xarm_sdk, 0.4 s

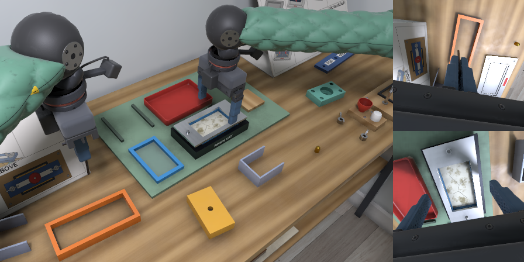R 772 -238 93, 0 0 -100, -100 -1 0, 100. L 734 115 191, -1 -5 -100, -99 12 0, 4. Base. Camera 302 246 667, 53 -48 -70, -62 -78 6
right.set_servo_cartesian([771.6, -238.2, 92.9, -179.9, 0.0, -89.6])
right.set_gripper_position(775)
left.set_servo_cartesian([734.1, 114.6, 190.7, 179.8, -2.9, -97.1])
left.set_gripper_position(28)
base.move(0.0, 0.0, 0.0)

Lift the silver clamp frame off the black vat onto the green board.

right.set_servo_cartesian([772.2, -237.7, 92.8, -179.8, 0.1, -89.6])
left.set_servo_cartesian([726.6, 162.0, 198.6, 179.6, -2.7, -97.1])
left.set_gripper_position(0)
